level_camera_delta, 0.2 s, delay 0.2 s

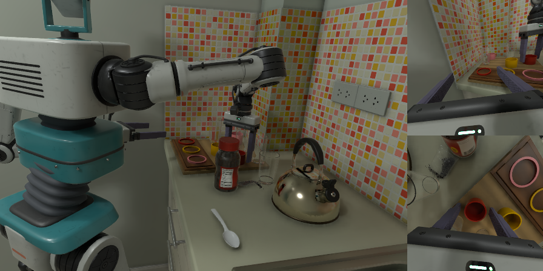R 153 393 957, 0 100 0, -79 0 61, 84. L -189 338 1064, 76 13 63, 64 1 -77, 128. Base. Camera 437, 2 32 95, 100 -5 0

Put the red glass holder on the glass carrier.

R500500500500500500470 L500500500 B500500500
